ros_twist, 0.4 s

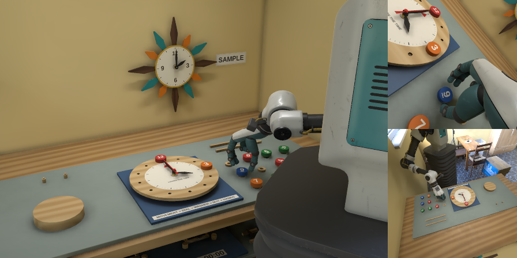R 365 -418 52, 1 0 -100, 96 -27 1, 45, tips 15 17 124, 24 77 125, 6 77 125, -10 41 66, -22 39 60. Base. Camera -30 601 590, 45 -82 -37, -88 -48 0

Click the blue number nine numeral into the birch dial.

twist: {linear: {x: 0.000, y: -0.001, z: -0.014}, angular: {x: 0.00, y: 0.01, z: 0.00}}
gripper: {position: 0.030}
thumb: {thumb_x: 0.000, thumb_y: 0.025, thumb_z: 0.000}
index: {index_x: 0.000, index_y: -0.024, index_z: 0.000}
middle: {middle_x: 0.000, middle_y: -0.024, middle_z: 0.000}
ring: {ring_x: 0.000, ring_y: 0.000, ring_z: 0.000}
little: {little_x: 0.000, little_y: 0.000, little_z: 0.000}
cmd_vel: {linear: {x: 0.000, y: 0.000}, angular: {z: 0.000}}
